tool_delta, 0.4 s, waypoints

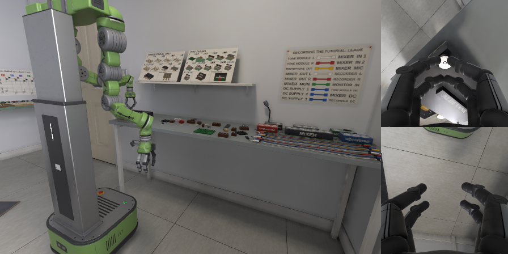R -229 447 879, 0 100 0, 23 0 97, 60, tips 18 -38 147, 18 38 147, -18 38 147, -18 -38 147. L -553 235 1649, 2 100 -5, 93 0 36, 9, tips 19 11 144, 18 -14 145, -18 -7 142, -18 6 142. Base. Camera 1107, 1 24 97, 100 -2 0

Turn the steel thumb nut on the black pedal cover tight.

R499500500501499500501t500500500i500500500m500500500r500500500 L494501503501499499530t499515503i500486502m500482504r500518504 B500499500
